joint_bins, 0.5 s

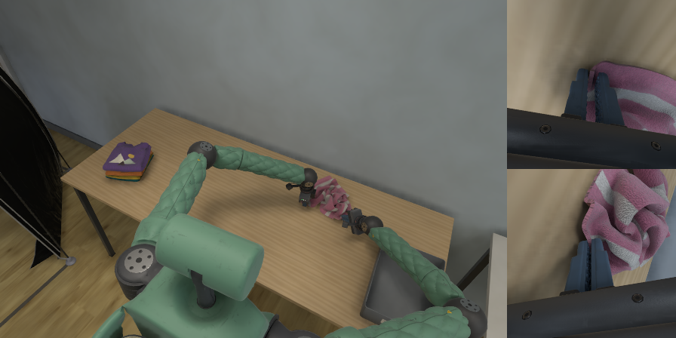R joints 74 45 -98 90 -90 21 -105, 914 -154 22, 46 61 -64, 38 51 77, 3. L joints 88 22 -112 78 86 -63 -20, 912 50 14, 13 0 -99, 97 18 13, 10. Torso joints 699. Base. Camera -189 -260 1332, 63 35 -70, 49 -87 1

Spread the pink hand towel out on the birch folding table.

128 128 128 128 128 128 128 0 131 129 122 137 104 136 148 17 128 128 128 128
